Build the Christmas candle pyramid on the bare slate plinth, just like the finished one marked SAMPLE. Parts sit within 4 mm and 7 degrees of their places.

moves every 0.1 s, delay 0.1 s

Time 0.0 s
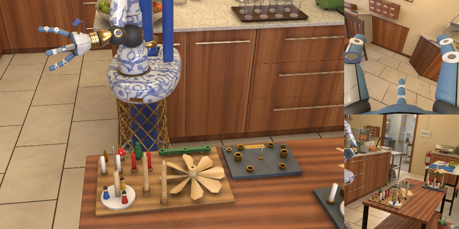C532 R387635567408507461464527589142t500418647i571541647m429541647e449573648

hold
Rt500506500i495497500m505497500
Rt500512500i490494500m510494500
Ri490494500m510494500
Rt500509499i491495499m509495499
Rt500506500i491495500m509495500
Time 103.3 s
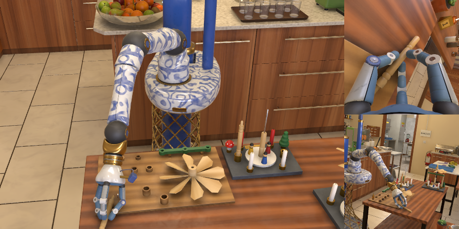C532 R446720456491571430409466477018t500487648i517510647m484510648e464630566

Rt500517493
Rt500517491
Rt500513492
R499501501t500506495
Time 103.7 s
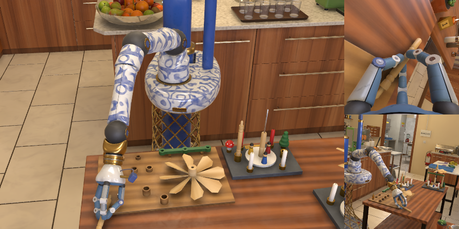C532 R446720455491571430409466477014t500499645i517509647m480515651e464630566

hold
hold
R499499501
R500496500t500493502m503496499
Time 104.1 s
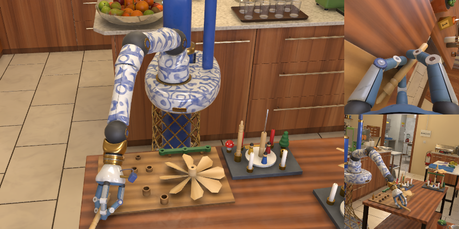C532 R446720456491571430409465477012t500505640i517509647m484510649e464630566

R500493500t500493501m502499500
R500491500t500495501
R500490500t500499499
R500491500t500502498
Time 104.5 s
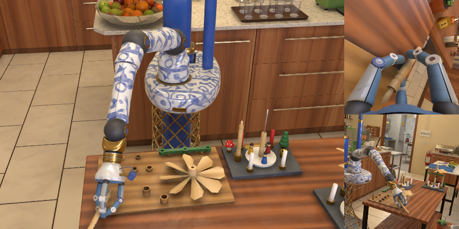C532 R446718456491571430409466477007t500499641i517509647m487506648e464628567

R500494500t500500499
Rt500494505
hold
hold
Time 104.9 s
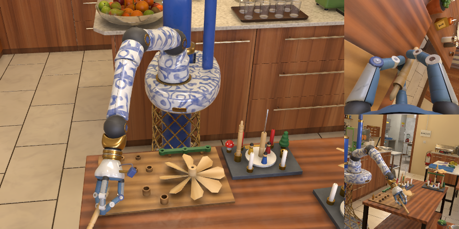C532 R446715456491571430409466477007t500499641i517509647m488506648e464627567

R502500501500501500500
R503501501500502500500
R505501502500503500500
R507501504500505500500
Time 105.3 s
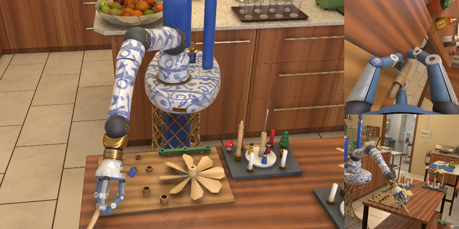C532 R447715456490571430409466478010t500494645i517509647m488506648e466626567

R508502505500506500500
R509502504500506500500
R508502504500506500500
R508501505500507501500
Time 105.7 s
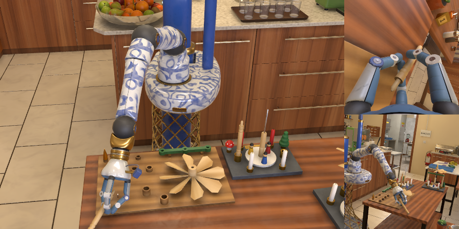C532 R450716458485571431407466485010t500494645i517509647m488506648e474624565

R508501505500507501500
R508501504500505500500
R505501503500504500500
R503500502500503500500
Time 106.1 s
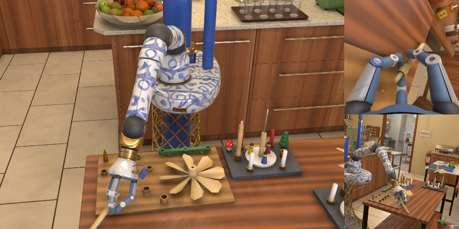C532 R454717460479570432406466493010t500494645i517509647m488506648e484622563

R502500501
hold
R500500500
hold
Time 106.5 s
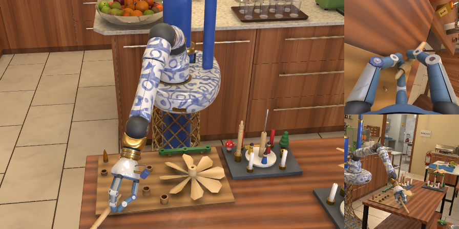C532 R454717460477570433406466496010t500494645i517509647m488506648e487622563

R500499500500500501500
R500499500501499503500
R500500500502498506500
R500499500502496508500
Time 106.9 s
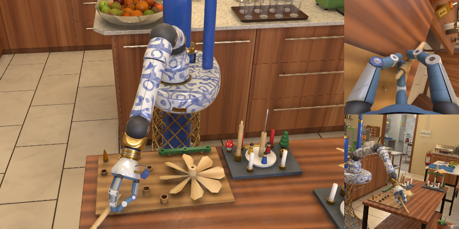C532 R454717460476570433407464495010t500494645i517509647m488506648e489622563

R500498500502495510500
R500498500502494512500
R500498500503494513500
R499498500503494513500
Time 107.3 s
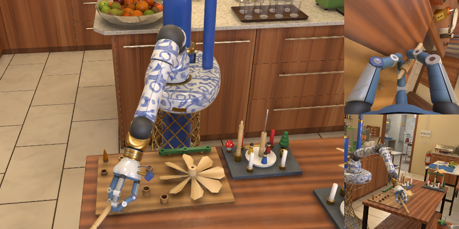C532 R454717460471569433414451487010t500494645i517509647m488506648e495623562

R499497500503493514500
R499498500503493514500
R499498500503494513500
R499497500503495512500
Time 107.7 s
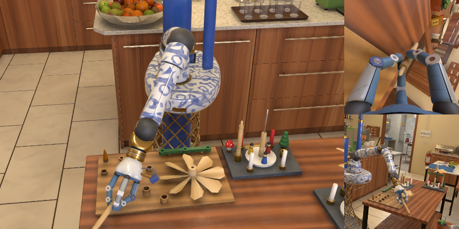C532 R454716460464565433427436476010t500494645i517509647m488506648e504626561

R499498500502495511500
R499498500502495509500
R499499500501497507500
R500499500501499504500
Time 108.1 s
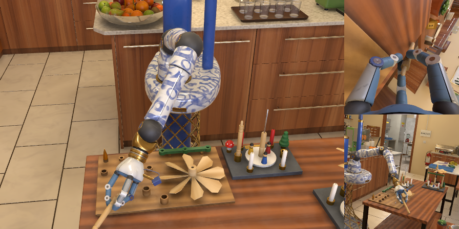C532 R453715460460561432441426469010t500494645i517509647m488506648e510629561

hold
hold
R500500500
Rt500493501i503502500m495503499
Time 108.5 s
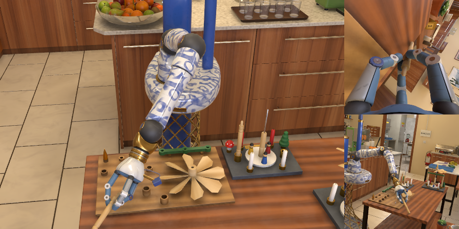C532 R453715460458560432444424467010t500494645i517509647m488506648e512630561

hold
Rm496503499
hold
hold
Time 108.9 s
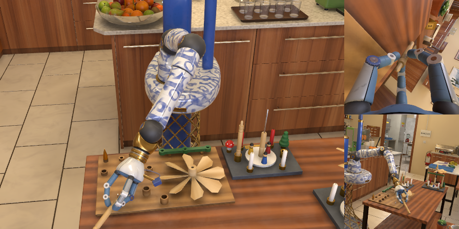C532 R453715460458560432444424467020t500487646i519511647m484509647e512630561

hold
hold
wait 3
Rt500496500i493496500m503498500
hold
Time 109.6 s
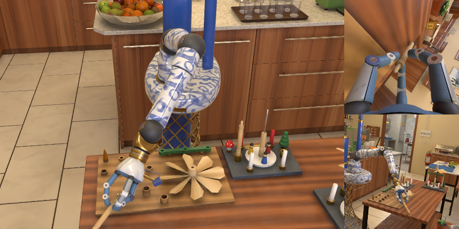C532 R453715460458560432443424467021t500487647i520511647m483510647e512630561

Ri494497500
hold
hold
hold
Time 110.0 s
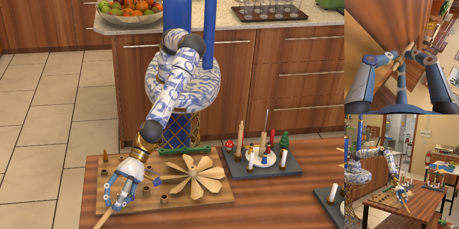C532 R453715460458560432443424467017t500483647i514508647m486508647e512630561

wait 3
Rt500504500i497498500m504498500
hold
Rt500504500
Rt500506499i495497499m506497498
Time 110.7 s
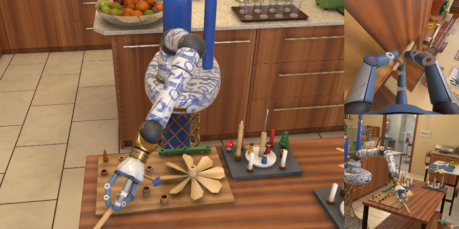C532 R453715460458560432443424467014t500484647i513507648m487507648e512630561

Rt500508498i493496498m508496497
Rt500510497i491495496m509494495
Rt500510496i489494494m511493494
Rt500510494i488493493m512491493
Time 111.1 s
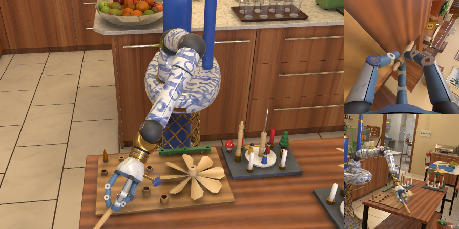C532 R453715460458560432444424467012t500486648i512507648m488508648e512630561

Rt500510493i488492493m512490492
hold
hold
hold
R500494500
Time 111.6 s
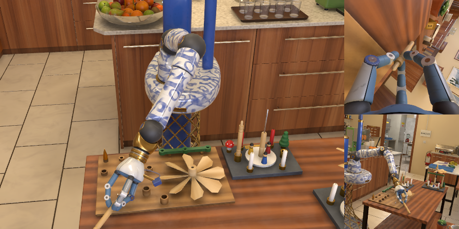C532 R453715460458560432444424467011t500485647i512506647m488506647e512630561

R500488500
R500481501
R502477501500500499500
R510472504500501496500
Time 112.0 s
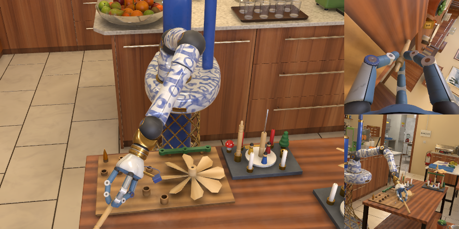C532 R453710460458560432444424467011t500486646i512506647m488506647e512627562

R521470509499504493500
R533471514499506490500
R542475517499507487500
R546478519500508486500e513470524
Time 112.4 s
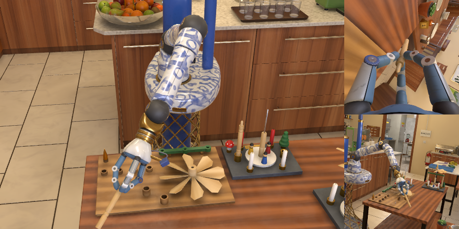C532 R462698464461563433435430471011t500486646i512506647m488506647e515614569

R547481520500508485500e513473524
R547483520500509485500e514477524
R547484519501510484500
R546485519501510484500
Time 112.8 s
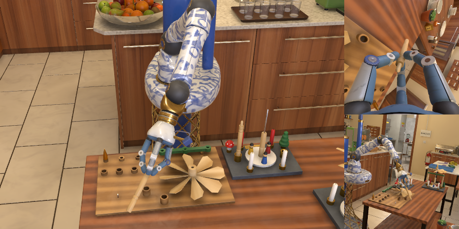C532 R482690473468571437418446480011t500486646i512506647m488506647e521602579

R545485518501511484500
R544486518501511484500
R543486517502511485500
R541486517502511485500
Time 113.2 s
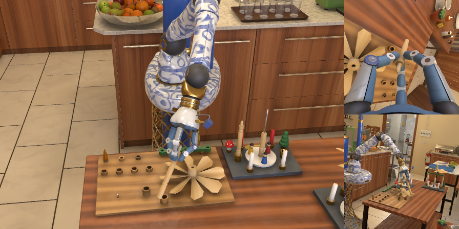C532 R502683481477578442406467493011t500486646i512506647m488506647e526596589

R541486516502512485500
R540487516503512486500
R540487516503511486500
R540487516503511486500
